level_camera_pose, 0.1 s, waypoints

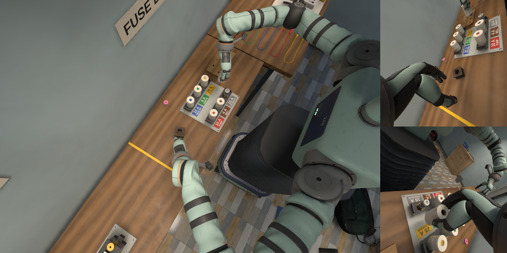R 163 714 469, 0 100 0, -1 0 -100, 28, tips 13 18 104, 18 59 105, 3 58 105. L -20 709 123, 0 100 0, 33 0 -95, 46, tips 13 -10 104, 18 -69 105, 4 -69 105. Base. Camera 860, 2 95 30, 100 -2 0
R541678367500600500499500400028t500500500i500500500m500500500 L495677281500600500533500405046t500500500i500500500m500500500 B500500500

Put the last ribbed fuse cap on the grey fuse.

R545677362500600500522500402013t502525492i499484495m500492497 L495677281500600500532500405047i500499501m500499500
